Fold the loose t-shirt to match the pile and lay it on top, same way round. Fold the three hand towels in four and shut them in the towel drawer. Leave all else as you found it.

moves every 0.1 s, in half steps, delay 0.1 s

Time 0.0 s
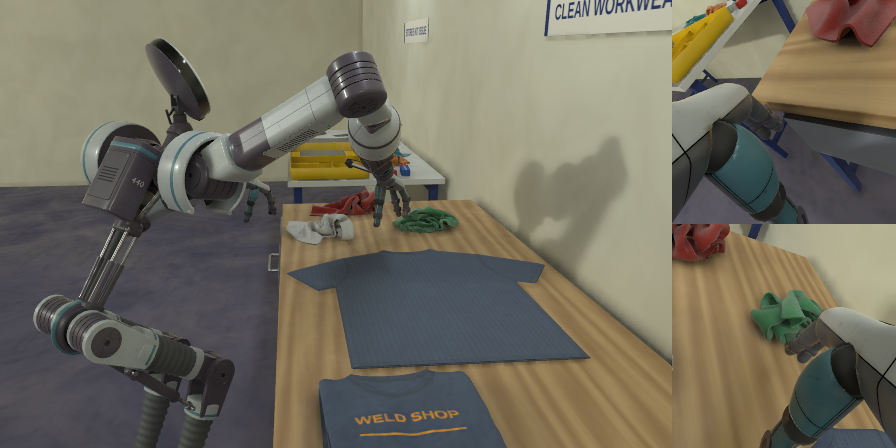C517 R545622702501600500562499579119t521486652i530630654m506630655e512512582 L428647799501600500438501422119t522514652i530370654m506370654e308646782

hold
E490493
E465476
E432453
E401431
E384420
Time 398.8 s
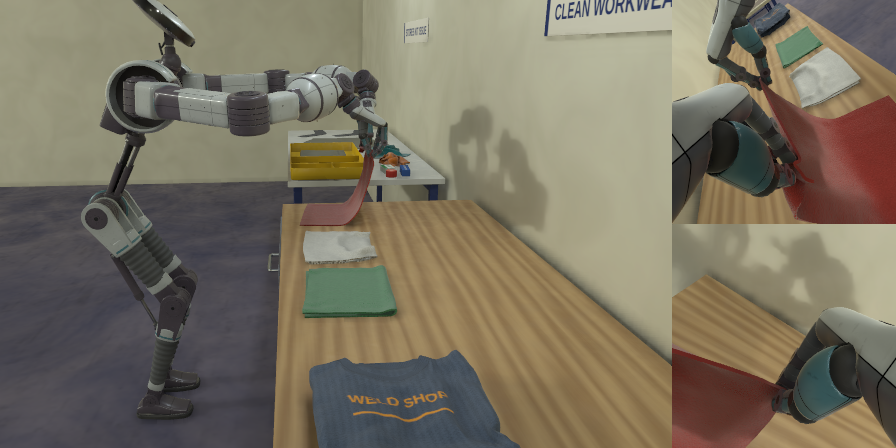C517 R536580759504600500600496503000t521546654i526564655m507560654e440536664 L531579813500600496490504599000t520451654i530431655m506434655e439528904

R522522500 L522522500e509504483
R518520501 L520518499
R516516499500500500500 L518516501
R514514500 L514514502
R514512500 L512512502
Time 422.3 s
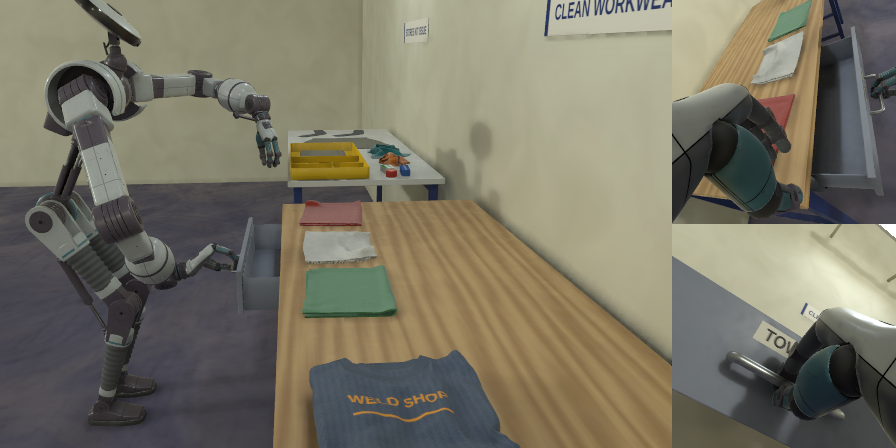C517 R411678739593537507537407503000t521552653i529566653m506563653e345609648 L434601829502600497447503585043t522473653i530410654m506411654e346531938

R440492493
R442492494e484500489
R446494494e485500491
R448494495e485500491
R454492494e479500490
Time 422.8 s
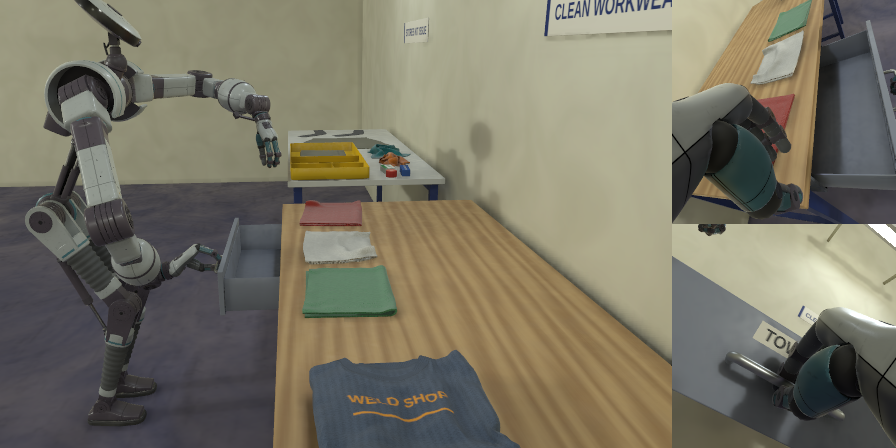C517 R397678738593537507537407503000t522552653i529566653m506563653e340610646 L434601829501600497447503585043t522473653i530410654m506411654e346531938

R462492495e475500489
R472492495e477500492
hold
hold
hold
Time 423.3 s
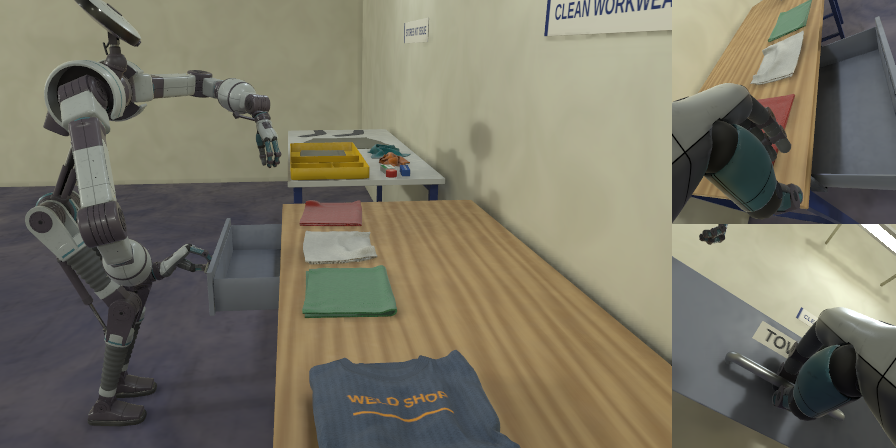C517 R390678738593537507537407503000t522552653i529566653m506563653e335611645 L434601829502600497447503585043t522473653i530410654m506411654e346531938

R488494498
R478494496
R468492496e474500489
R460492495e458502484
R456492494
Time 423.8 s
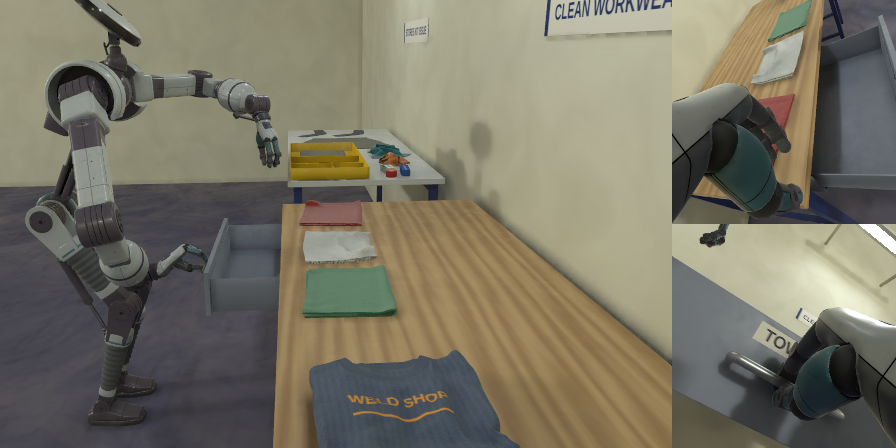C517 R387678738593537507537407503000t522552653i529566653m506563653e333612645 L434601829501600497447503585043t522473653i530410654m506411654e346531938

R456492494
R458492494e467500490
R458492494e455502488
R458492494e461500489
R458492494
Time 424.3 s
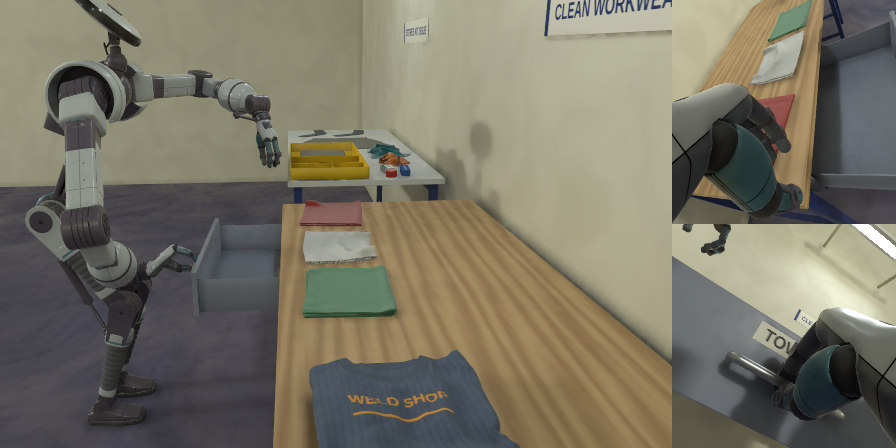C517 R378678737593537507537407503000t522551653i529566653m506563653e324613643 L434601829501600497447503585043t522473653i530410654m506411654e346531938

R462492495
R464492496
R467492494
R469492494e475498491
R470492495e469498490
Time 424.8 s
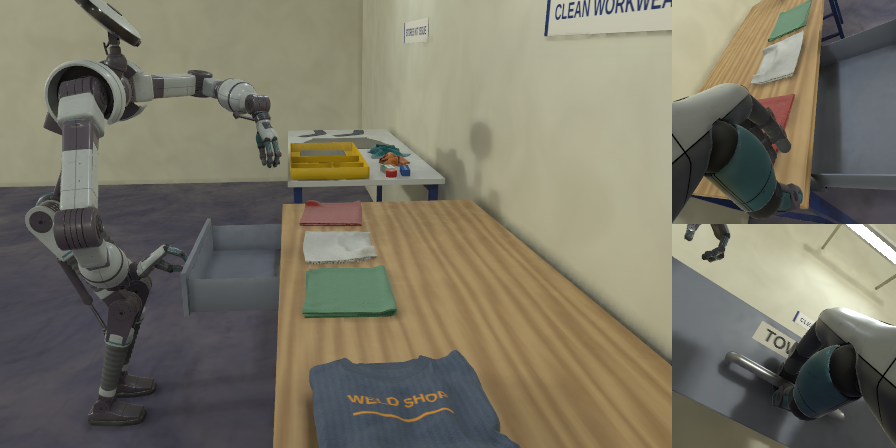C517 R370678736593537507537407503000t522551653i529566653m506562653e320613642 L434601829501600497447503585043t522473653i530410654m506411654e346531938

R472492495e469498490
R480492496
hold
hold
hold
R496494497t502520492i500490496m500497498
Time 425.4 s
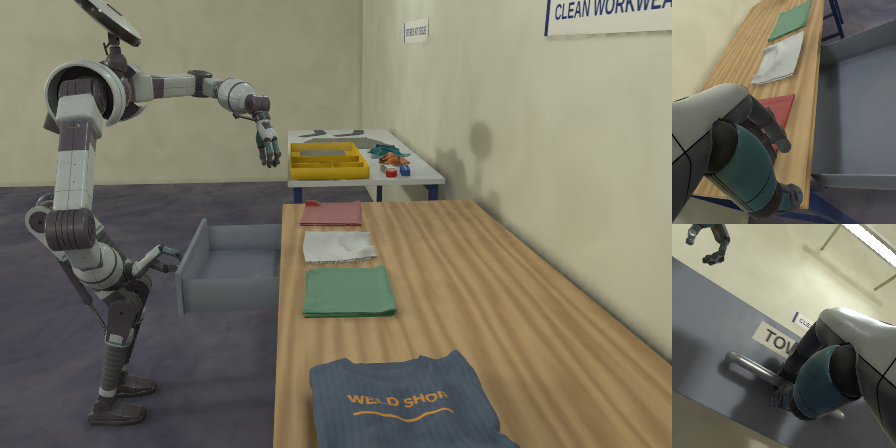C517 R367678736593537507537407503000t522551653i529565653m506562653e315614642 L434601829502600497447503585043t522473653i530410654m506411654e346531938

R498498498t501507498i500497499m500499499
Rt500499500i500501500m500501500
R498498498
R498498498i500501500m500501500
Rt500500499i500501500m500501500
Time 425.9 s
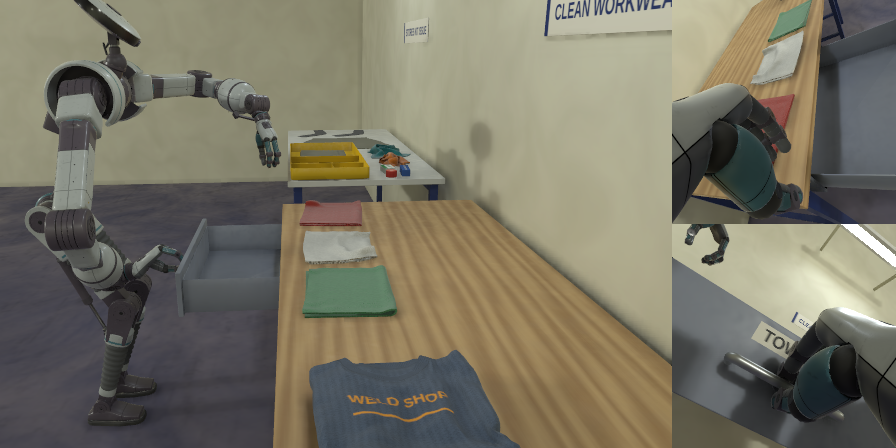C517 R367678736593537507537407503000t522548654i529567653m506563653e315614641 L433601829502600497447503585043t522473653i530410654m506411654e346531938

Rt500498499i500503500m500504500
Rt500493499i500507500m500509500
R486496499t500488500i500512501m500512501 L500500502500498500500
R470492499t500488500i500514501m500513501 L498500502500494500500
R458488496t500489500i500513501m500512501e469496492 L497500504500490500500
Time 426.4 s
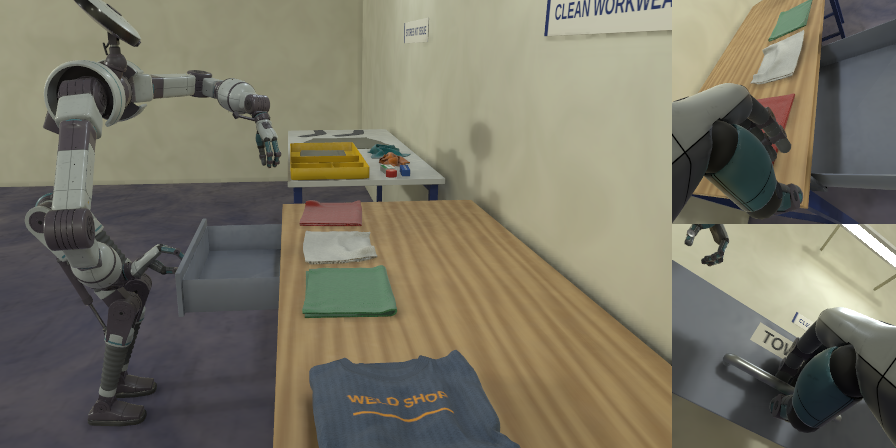C517 R365677736593537507537407503016t522539653i529577654m506574654e314613641 L433601830502600497446503584043t522473653i530410654m506411654e346531938

R458484496t500490500i500512500m499512500e457494488 L495500503500490500500
R466470496t500492500m499509500e464486483 L495500503500488500500
R476452496e482476476 L495502505500486500500
R489438494502500502500i501500500e498466469 L497500506500484498500
R497430493502498502500 L495504507500484500500
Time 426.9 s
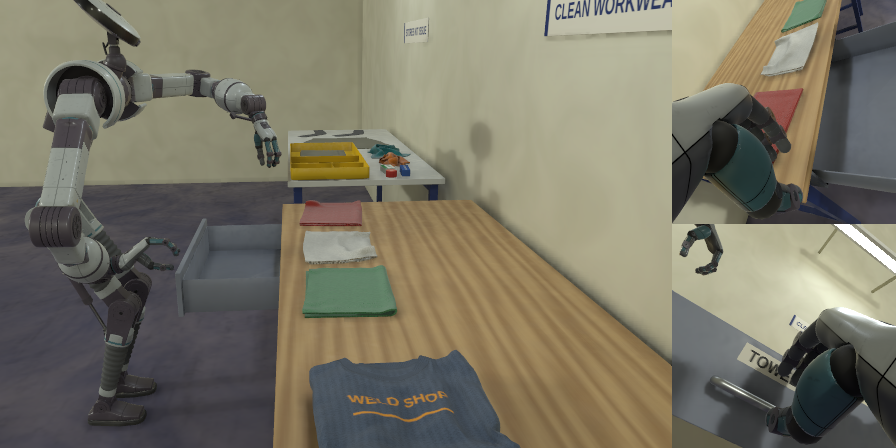C517 R356669735592538507538407503042t522527653i529591654m505589654e307610637 L432601831502600497437503578043t522473653i530410654m506411654e344530939

R503420492500498502500 L495502507500482500500
R505412493 L495502507500480500500
R511408496500498500500 L493502507500478498500
R521406496500496502500e517446464 L492502509500476498500
R547418500499492506500e529438463 L492502509500476500500
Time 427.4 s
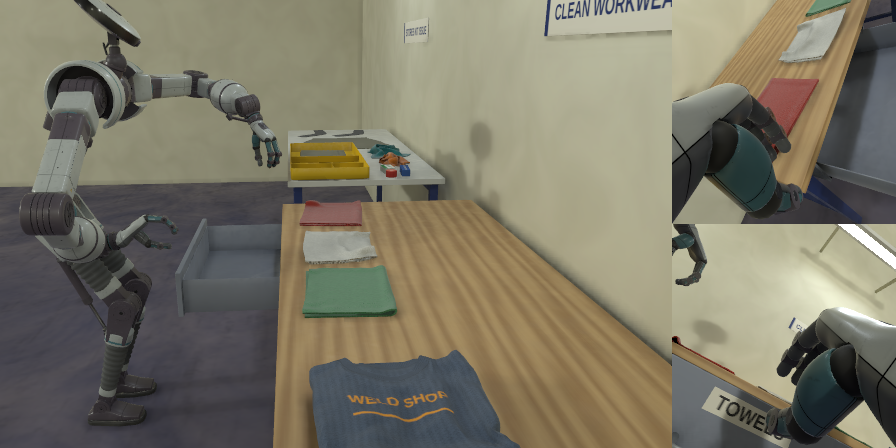C517 R358648733591541508540409504042t522527653i530590654m505589654e307599628 L431602832503600497425504566043t522473653i530410654m506411654e341531940

R573434503498490512500e535434464 L494502509502476500500
R590450508497488516500e538438470 L495502507502476500500
R596462509497486516500 L495504505500476500500
R598468510497486516500 L495504505500478498500
R600468510497488516500 L495504505500478498500
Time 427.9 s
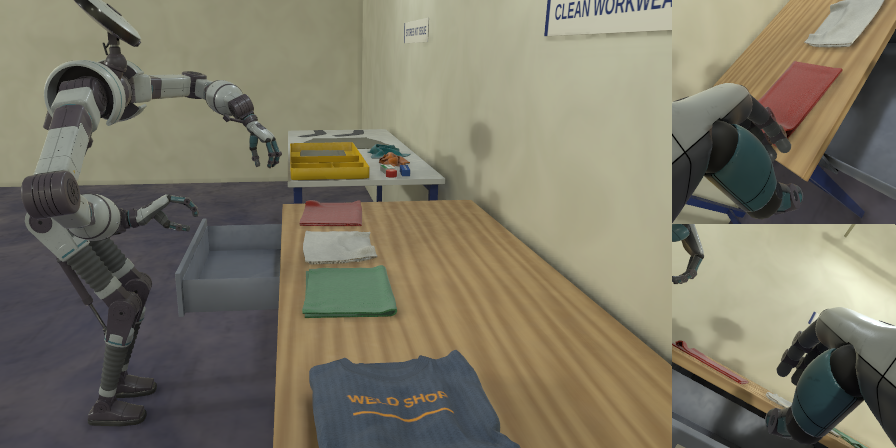C517 R377634735584552515551414510042t522527653i530590654m505589654e315583620 L429603834503600498412503548043t522473653i530410654m506411654e339532941

R599468514497488518500 L495504503500476500500
R597468516497486518500e539452489 L498504502500476500500e509500496
R590470518495484517500 L500504500502476500500
R584472521492482519500 L498504500502476500500
R573476525491480519500 L498504500500476500500
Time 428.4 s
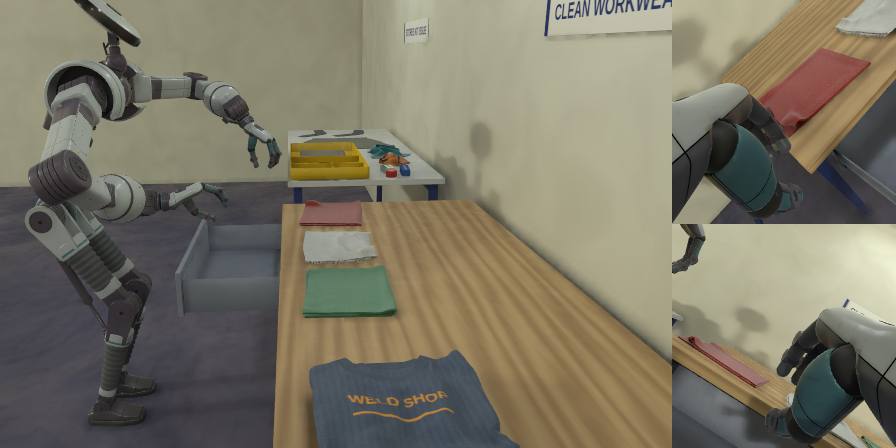C517 R401626740573565522562424520042t522527653i530590654m505589654e325571616 L429604835503600499404503528043t522473653i530410654m506411654e340533941

R564476528489476518500 L498504500500476498500
R559476531486476520500 L500504498502476498500
R561474532486476520500 L501504496502478500500
R563476534486476520500e553472510 L503504496500478500500
R565476534486476520500 L503506496500476500500
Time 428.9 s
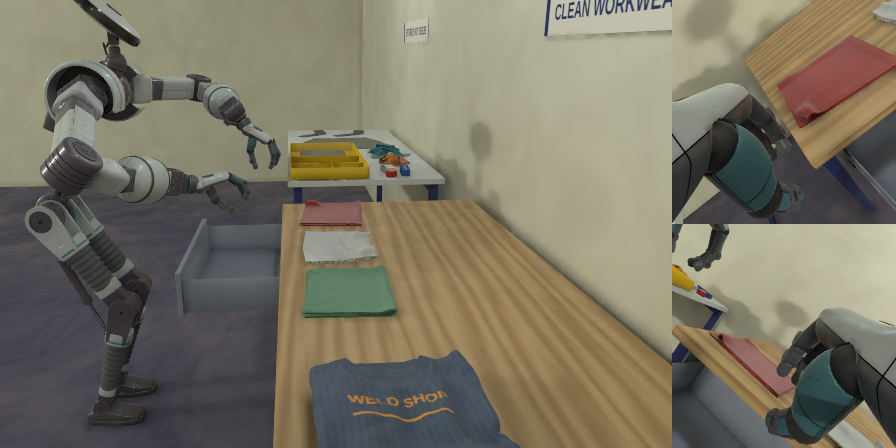C517 R417621747556579526567439541042t522527653i530590654m505589654e333564616 L428605835503600499400503507043t522473653i530410654m506411654e345536939

R563476536487476518500 L501506496502476500500
R561478534487476518500e562484519 L501506496502476500500
R561476533487476518500e565488524 L503504492500478500500e530502483
R561476533488478520500e568486529 L503506492500478500500
R561474535488478520500e573484536 L505504493502478498500
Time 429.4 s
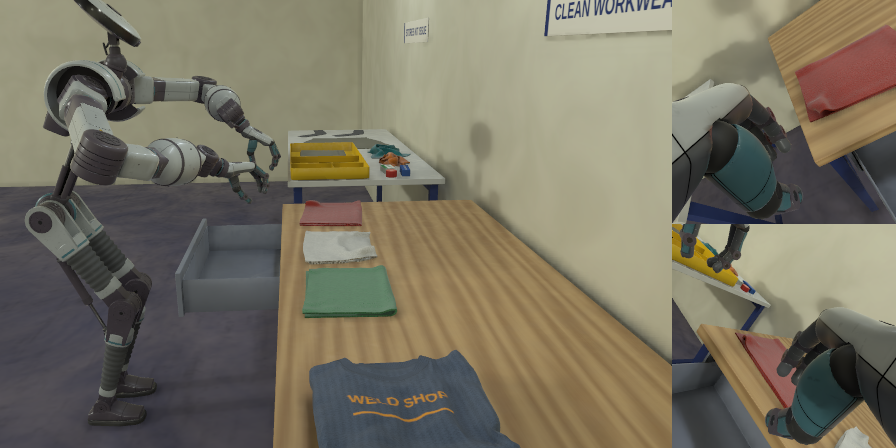C517 R432615756536590525565456562042t522527653i530590654m505589654e349559621 L429606834503600500401503486043t522473653i530410654m506411654e351538935

R561478535486476520500e576484540 L507506493502476500500
R560480537486476520500e583476546 L507508493502476500500
R562482540486476520500e588468553 L508508491500476500500
R567486547487476516500e592466564 L510508490500476500500
R573492554488476512500 L514508490502476500500
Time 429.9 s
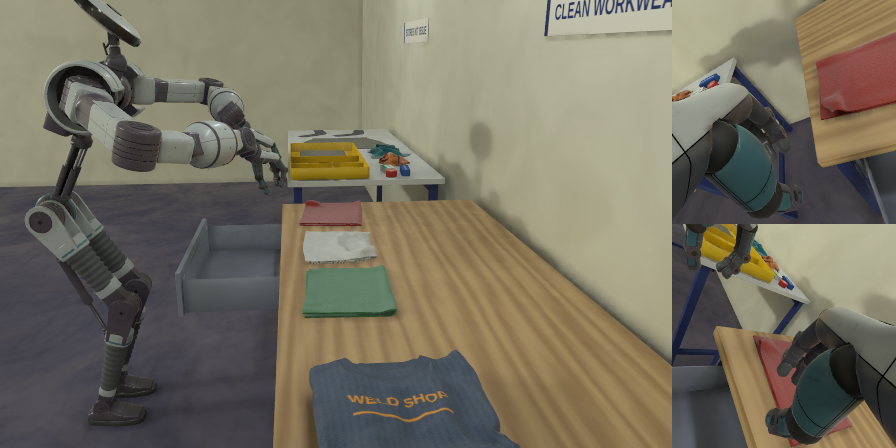C517 R447610766516597519556475579042t522527653i530590654m505589654e370554632 L431608832504600501406503465043t522473653i530410654m506411654e360539929

R574506560490476508500 L517512487502476500500
R578514565493478505500 L521512484500476500500
R578518565494478501500 L528514481500476500500
R578516565494478501500 L533516476502478500500
R576516565494478501500e566510597 L540520473502478500500
